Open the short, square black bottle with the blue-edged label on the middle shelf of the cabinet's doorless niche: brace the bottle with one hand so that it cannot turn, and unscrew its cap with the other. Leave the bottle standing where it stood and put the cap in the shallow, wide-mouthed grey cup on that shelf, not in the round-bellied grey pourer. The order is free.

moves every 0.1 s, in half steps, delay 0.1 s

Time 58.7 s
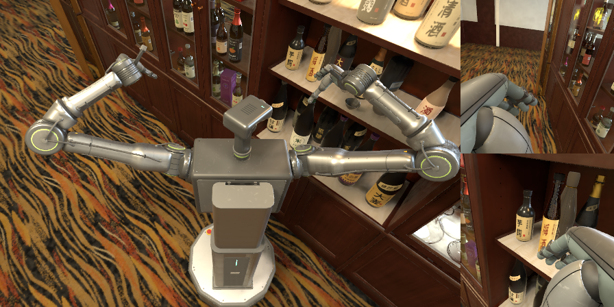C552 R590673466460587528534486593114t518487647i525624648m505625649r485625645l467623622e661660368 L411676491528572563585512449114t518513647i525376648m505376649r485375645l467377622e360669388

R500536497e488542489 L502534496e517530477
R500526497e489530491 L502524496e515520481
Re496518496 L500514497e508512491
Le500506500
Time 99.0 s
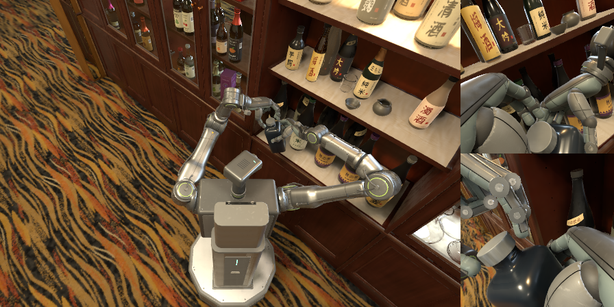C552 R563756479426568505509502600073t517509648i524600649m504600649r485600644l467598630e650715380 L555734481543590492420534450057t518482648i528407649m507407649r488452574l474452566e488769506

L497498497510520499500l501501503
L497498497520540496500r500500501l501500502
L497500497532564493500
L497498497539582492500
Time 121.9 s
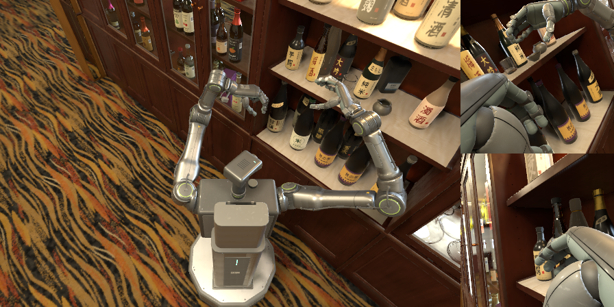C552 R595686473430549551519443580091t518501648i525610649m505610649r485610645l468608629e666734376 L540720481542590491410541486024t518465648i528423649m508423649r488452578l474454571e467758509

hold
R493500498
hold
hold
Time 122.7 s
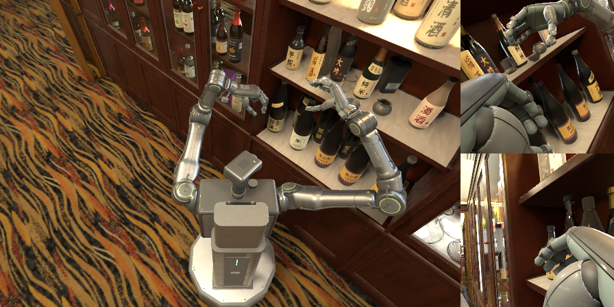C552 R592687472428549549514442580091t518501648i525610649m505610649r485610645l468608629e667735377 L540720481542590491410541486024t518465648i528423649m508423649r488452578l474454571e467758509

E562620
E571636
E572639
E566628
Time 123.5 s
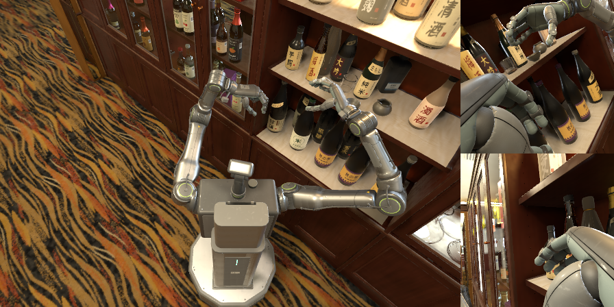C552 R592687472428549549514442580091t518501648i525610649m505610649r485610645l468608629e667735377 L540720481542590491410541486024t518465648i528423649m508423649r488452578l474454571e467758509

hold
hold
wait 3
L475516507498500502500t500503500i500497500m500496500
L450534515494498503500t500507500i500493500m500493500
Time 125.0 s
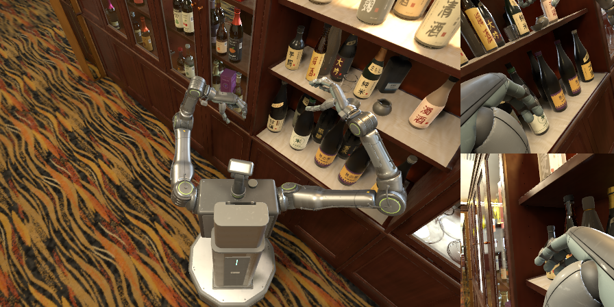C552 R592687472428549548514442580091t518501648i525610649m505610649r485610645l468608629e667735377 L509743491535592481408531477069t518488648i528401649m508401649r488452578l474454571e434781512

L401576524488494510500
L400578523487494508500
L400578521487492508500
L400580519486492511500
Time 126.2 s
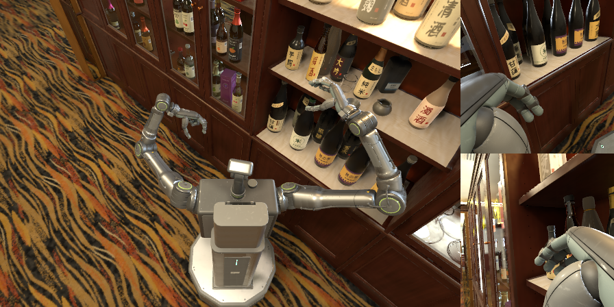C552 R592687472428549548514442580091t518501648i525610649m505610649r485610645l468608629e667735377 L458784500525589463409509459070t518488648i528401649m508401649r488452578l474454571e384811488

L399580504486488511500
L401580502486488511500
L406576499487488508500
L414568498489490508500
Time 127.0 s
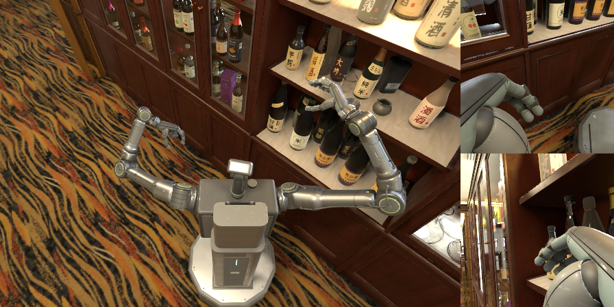C552 R591687472428549548514442580091t518501648i525610649m505610649r485610645l468608629e667735377 L425811501523584451416492446070t518488648i528401649m508401649r488452578l474454571e362820458

hold
hold
hold
hold
L502498500
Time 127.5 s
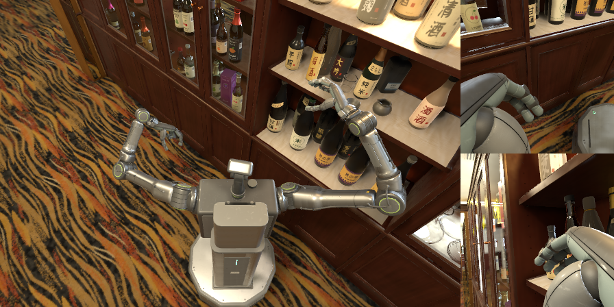C552 R591687472428549549514442580091t518501648i525610649m505610649r485610645l468608629e667735377 L424812501522584451416491446070t518488648i528401649m508401649r488452578l474454571e361820458

L504498499
hold
L502498500
hold
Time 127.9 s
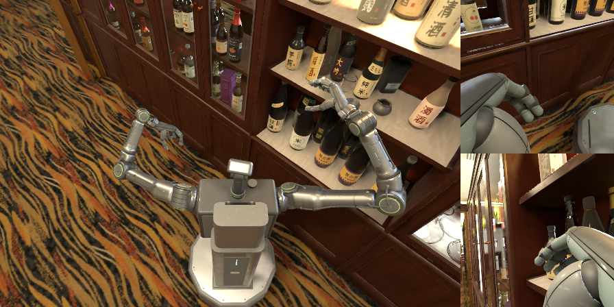C552 R591687472428549549514442580091t518501648i525610649m505610649r485610645l468608629e667735377 L424812501522584451416491446070t518488648i528401649m508401649r488452578l474454571e362820459

hold
R501518494491502496500 L484520499496496503500
R504538491480504491500 L466542502495492505500
R506560487469508487500 L445564502491488506500
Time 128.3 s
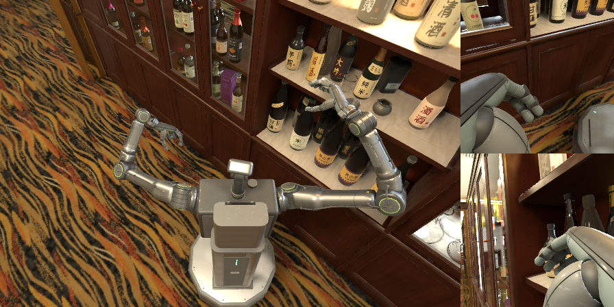C552 R592690472429553547514445583091t518501648i525610649m505610649r485610645l468608629e667735377 L422815501522584450418489445070t518488648i528401649m508401649r488452578l474454571e361821457

R505572485463510485500 L438576503489486508500
R509580482460512483500 L431586503488486510500
R511582482458512483500 L429588501488484510500
R513582481458512483500 L427590499488484512500
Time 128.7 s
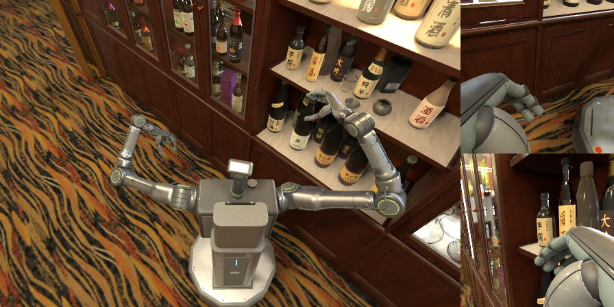C552 R593702469436567539515462591091t518501648i525610649m505610649r485610645l468608629e665734374 L412827502523581447423482439070t518488648i528401649m508401649r488452578l474454571e359824450

R512582479458512483500 L426588497488484512500
R514582479458510483500 L426590497490484512500
R514584479456510482500 L426590497490484512500
R516582479456510482500 L428590495490484512500
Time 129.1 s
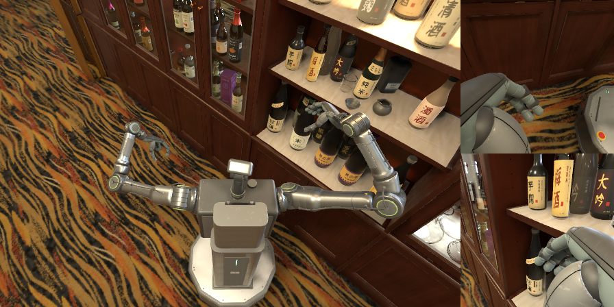C552 R595718466445580524519484597091t518501648i525610649m505610649r485610645l468608629e663731372 L399843502523579443431472434070t518488648i528401649m508401649r488452578l474454571e357829442

R516582479456510484500 L428588493490484512500
R518580476458510483500 L427588491490484512500
R518580478458510483500 L427588489488484512500
R520578476458510483500 L429588489488484512500
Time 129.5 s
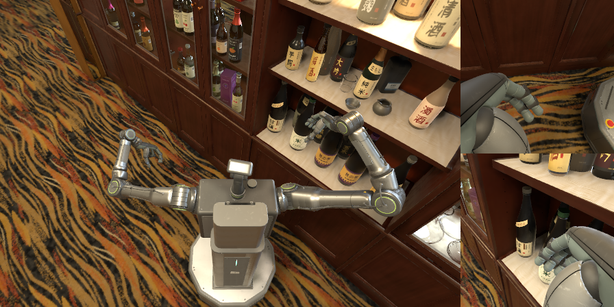C552 R599734461456590502526511596091t518501648i525610649m505610649r485610645l468608629e659727373 L384861500525576439441462429070t518488648i528401649m508401649r488452578l474454571e356834436

R518578476456510484500 L428588487488484512500
R520578474456510484500 L428588487488484514500
R520578474458510483500 L428588485488484514500
R522576474458508483500 L428588483486484515500
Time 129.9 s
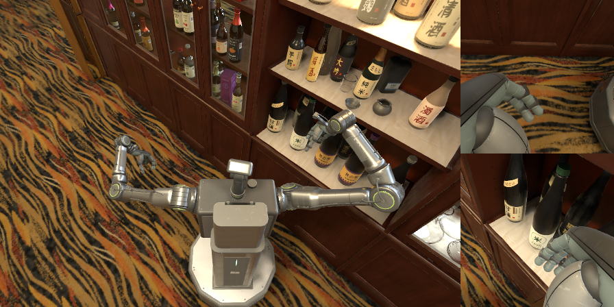C552 R602747456463591483532530590091t518501648i525610649m505610649r485610645l468608629e658724375 L373875498526573436450453427070t518488648i528401649m508401649r488452578l474454571e357837434

R522576474458508483500 L427586481486484515500
R522574474456508484500 L429588479484486515500
R521574472456508484500 L431586476483486515500
R523572471458508483500 L432586472479486516500
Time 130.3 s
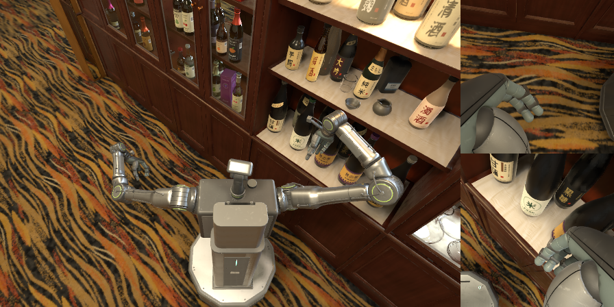C552 R606760451470587461541549577091t518501648i525610649m505610649r485610645l468608629e657721379 L360891494527568432461443428070t518488648i528401649m508401649r488452578l474454571e360842434

R523572469458508483500 L431584470477486519500
R524572467458508483500 L435582465473488519500
R524572467458508483500 L438576461471490520500
R524568467461508485500 L448566459471492518500
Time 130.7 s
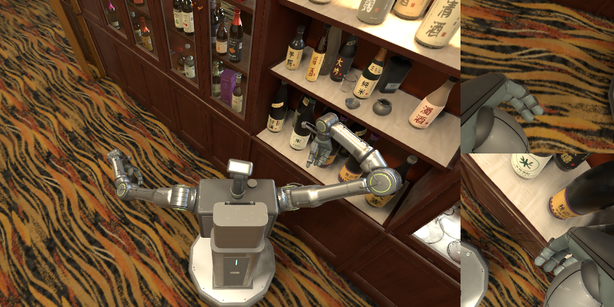C552 R610774444476575438551564558091t518501648i525610649m505610649r485610645l468608629e656718388 L346908487527558423475427436070t518488648i528401649m508401649r488452578l474454571e365846443

R523562469463508487500 L458554461473494517500
R521552470467506488500 L469542463476496515500
R518542474474504491500 L476532470480498512500
R511526482484502493500 L484518481487500508500
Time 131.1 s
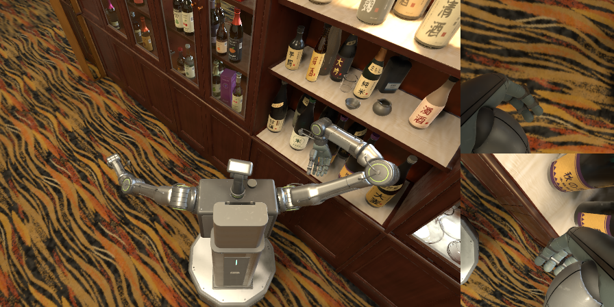C552 R614784439478562425558571541091t518501648i525610649m505610649r485610645l468608629e657717396 L339916480526547416484416448070t518488648i528401649m508401649r488452578l474454571e369846451

hold
hold
hold
hold
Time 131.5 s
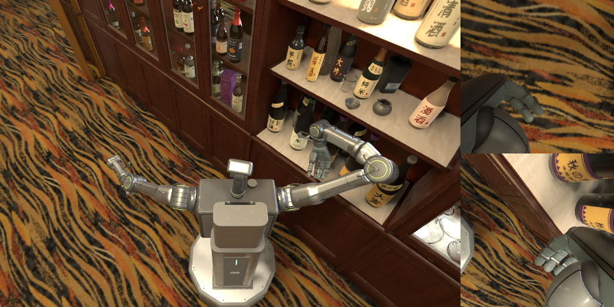C552 R614785437478560423559571538091t518501648i525610649m505610649r485610645l468608629e656716397 L338917479525545415485415450070t518488648i528401649m508401649r488452578l474454571e370845453

R504500499
hold
R497500505503504504500
R483504515508512509500
R469506528515522514500
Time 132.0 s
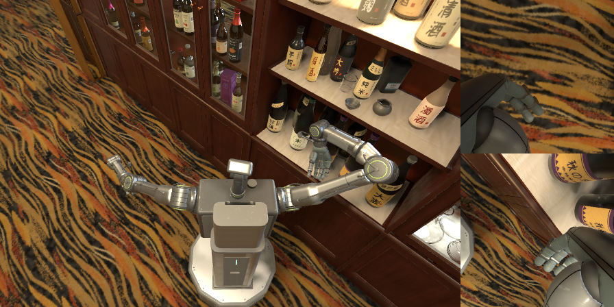C552 R614785438477561424559571538091t518501648i525610649m505610649r485610645l468608629e656717398 L338917479525546415485415450070t518488648i528401649m508401649r488452578l474454571e370845453

R459508540519528517500
R451508546522532520500
R450508550522534520500
R450508548522534520500
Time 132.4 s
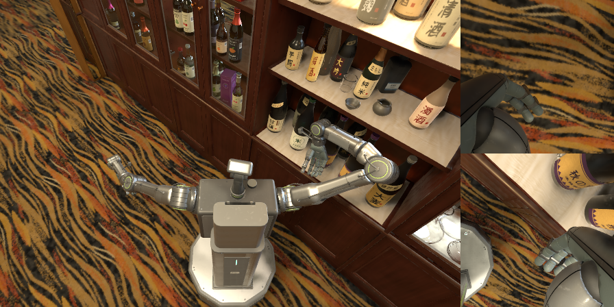C552 R605787446459565436558573537091t518501648i525610649m505610649r485610645l468608629e658718398 L338917479525546415485415450070t518488648i528401649m508401649r488452578l474454571e370845453

R452506548520534521500
R457504541518530519500
R464502535515526517500
R476502525512518512500
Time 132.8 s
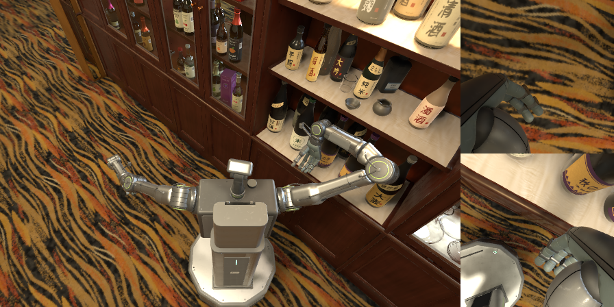C552 R596788455441566453556575534091t518501648i525610649m505610649r485610645l468608629e659719398 L338917479525546415485415450070t518488648i528401649m508401649r488452578l474454571e370845453

R486500513
R496500503503504504500
hold
hold
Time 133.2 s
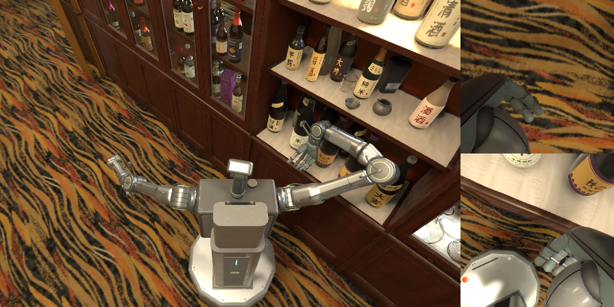C552 R593788458435565460555576534091t518501648i525610649m505610649r485610645l468608629e660720399 L338917479525546415485415450070t518488648i528401649m508401649r488452578l474454571e370845453

hold
hold
hold
R506502499
hold
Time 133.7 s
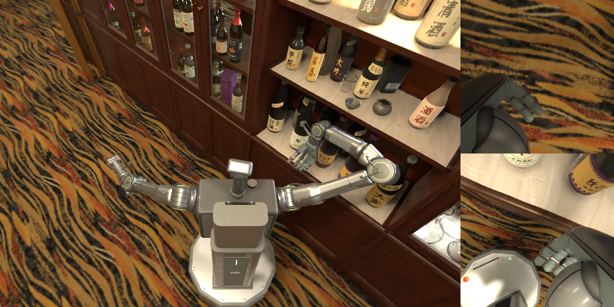C552 R593788458435565460555576534091t518501648i525610649m505610649r485610645l468608629e661721399 L338917479525546415485415450070t518488648i528401649m508401649r488452578l474454571e370845453

hold
hold
hold
L494500469501502496500
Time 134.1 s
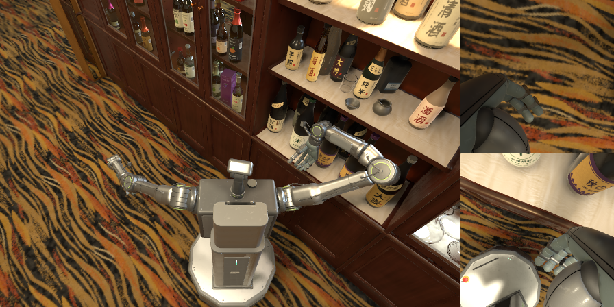C552 R593789458435565460555576534091t518501648i525610649m505610649r485610645l468608629e662722399 L338917479525546415485415450070t518488648i528401649m508401649r488452578l474454571e370845453

L488504437501504492500
L482508404502506487500
L481510388501506486500
L481508377501506484500
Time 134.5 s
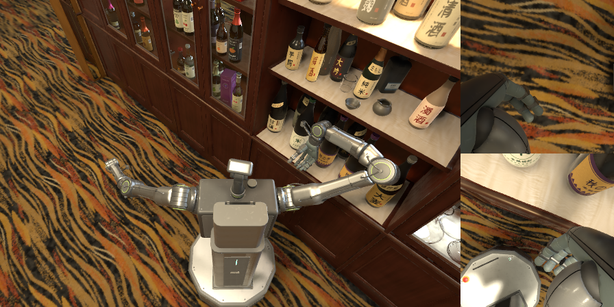C552 R593789458435565460555576534091t518501648i525610649m505610649r485610645l468608629e662722399 L336919468525545414479416450070t518488648i528401649m508401649r488452578l474454571e365848439

L485506373503506481500
L486502370503508483500
L490500370501508484500
L494496371499508484500
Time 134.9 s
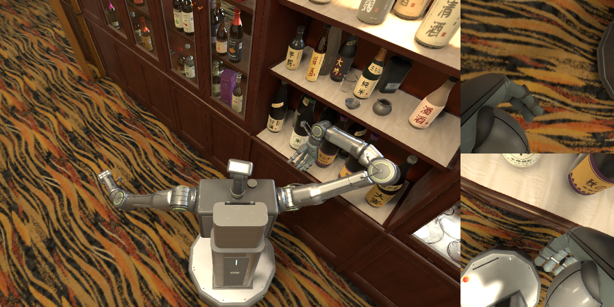C552 R593789458435565460555576534091t518501648i525610649m505610649r485610645l468608629e662722399 L333920446525544414469419450070t518488648i528401649m508401649r488452578l474454571e360849419

L497492372499508482500
L501486372499508482500
L505482371499510482500
L507478373497510482500
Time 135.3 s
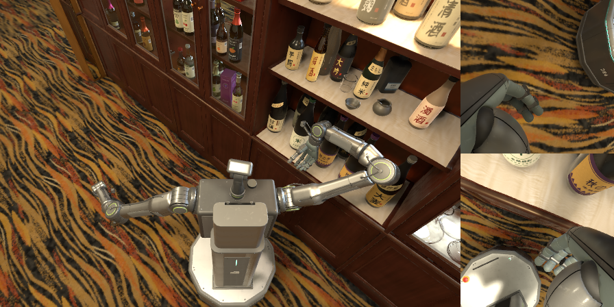C552 R593789458435565460555576534091t518501648i525610649m505610649r485610645l468608629e662721399 L333919426525541412459422452070t518488648i528401649m508401649r488452578l474454571e357847405

L511476374495510483500
L512472376494510481500
L515470375494510481500
L516468377494510481500
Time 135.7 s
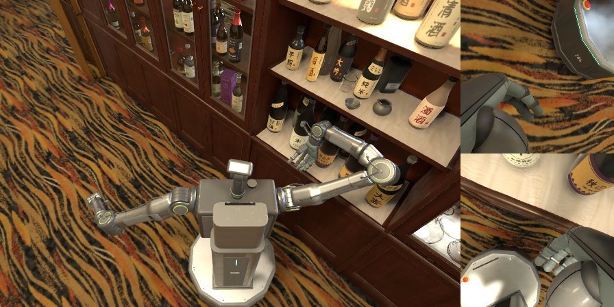C552 R593789458435565460555576534091t518501648i525610649m505610649r485610645l468608629e661721399 L334915404523537410447427457070t518488648i528401649m508401649r488452578l474454571e355841388

L520466376492510481500
L520464378492508479500
L522462378492508479500
L522460380492508479500
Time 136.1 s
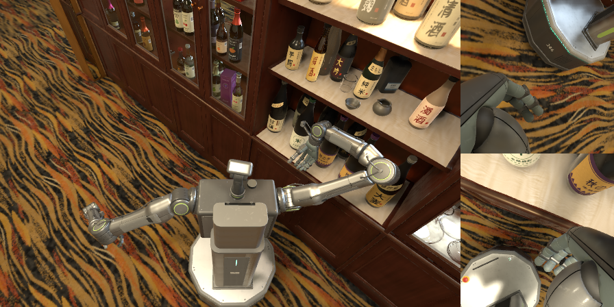C552 R593789458435565460555576534091t518501648i525610649m505610649r485610645l468608629e661721399 L337909382521530407436432464070t518488648i528401649m508401649r488452578l474454571e354833374

L523460382492510481500
L522460390495508483500
L522464398495508485500
L518468413495506487500
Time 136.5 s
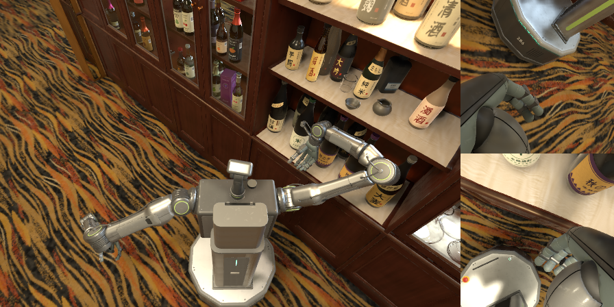C552 R593789458435565460555576534091t518501648i525610649m505610649r485610645l468608629e661721399 L341902358518524405426440471070t518488648i528401649m508401649r488452578l474454571e355821360

L517472430496504489500
L512480455497502492500
L506490479
hold
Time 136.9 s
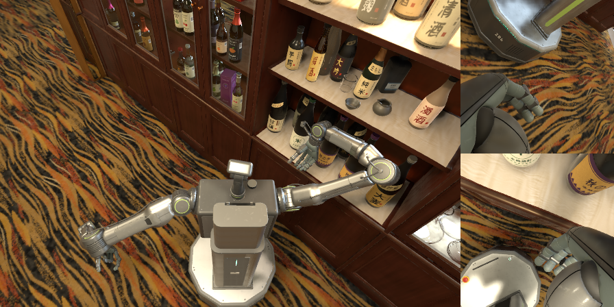C552 R593789458435565460555576534091t518501648i525610649m505610649r485610645l468608629e661721399 L344897348517521404422444474070t518488648i528401649m508401649r488452578l474454571e356817356

hold
hold
hold
Rt500499500i499502500m500493499r500498500
Rt500495500i497507500m500473489r500480497l500496501
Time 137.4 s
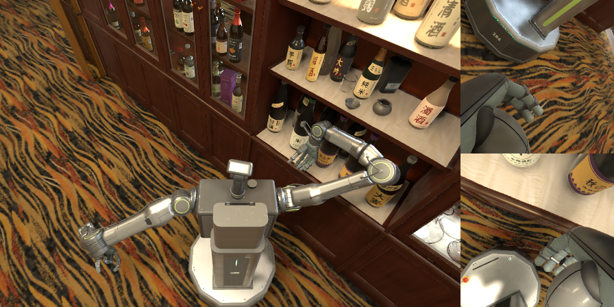C552 R593789458435565460555576534091t518501648i525610649m505610649r485610645l468608629e661721399 L344897347517520404421444474070t518488648i528401649m508401649r488452578l474454571e356817355

Rt500489500i495512500m502449464r502448476l504462498
Rt500488499i494511499m503453447r503445452l508440473
Ri496507499r503463440l506450447
Rr501488464l502479449
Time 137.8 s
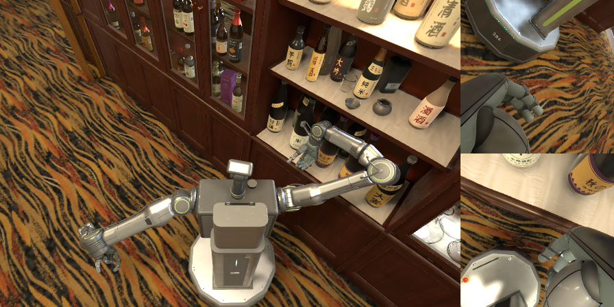C552 R593789458435565460555576534082t518489648i519623648m507555604r487553608l474554615e661721399 L344897347517520404421444474070t518488648i528401649m508401649r488452578l474454571e356817355

Rm500498492r501498487l500498472
Rt500499500m500500494r500500497
Rr500500497
R502498498502498500500l501500498
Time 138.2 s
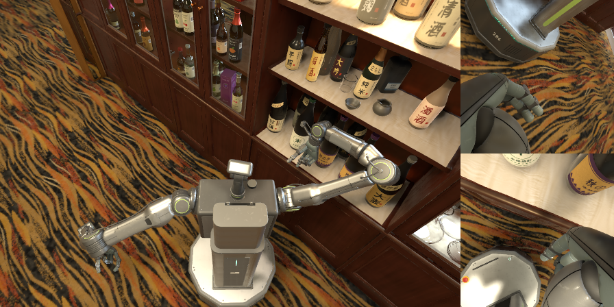C552 R593789458435565460555576534083t518487647i518624648m507551591r488547583l475545575e661721399 L344897347517520404421444474070t518488648i528401649m508401649r488452578l474454571e356817355

R502488489508490499500r500500497l501500498
R502476479517480495500
R500464469523472494500l500501499
R499458464527466493500l500501499
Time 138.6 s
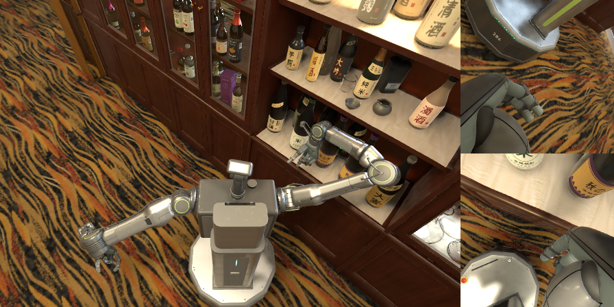C552 R594787457438567459554574540083t518487647i518624648m507552589r488547580l475545573e662722397 L344897347517520404421444474070t518488648i528401649m508401649r488452578l474454571e356817355

R499456462529464493500
R499458462529462493500l500501499
R501460461529464493500
R501460461529464493500
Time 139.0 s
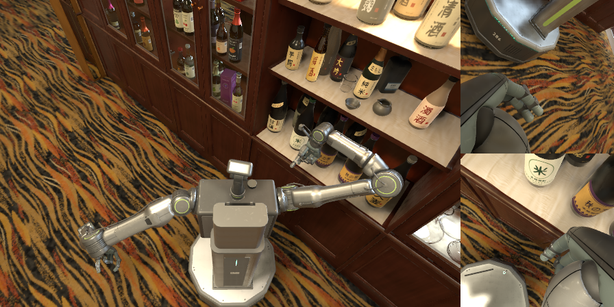C552 R594780450451577461547562563083t518487647i518624648m507552589r488548579l475546572e665727389 L344897347517520404421444474070t518488648i528401649m508401649r488452578l474454571e356817355

R501460461529464495500
R501462459529464493500
R501464459529464493500
R502464457529464493500
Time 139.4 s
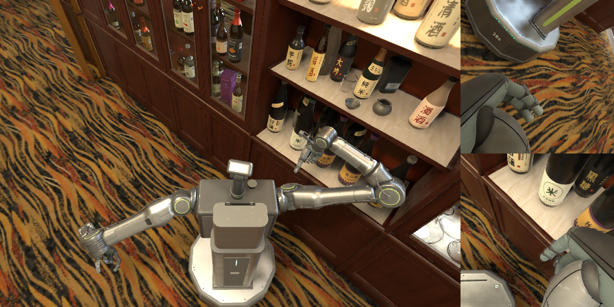C552 R594773443464588468532544584083t518487647i518624648m508552589r488548579l475547571e669735383 L344897347517520404421444474070t518488648i528401649m508401649r488452578l474454571e356817355

R503464459529464493500
R503466459529464493500
R503466459529464493500
R500468457529464493500
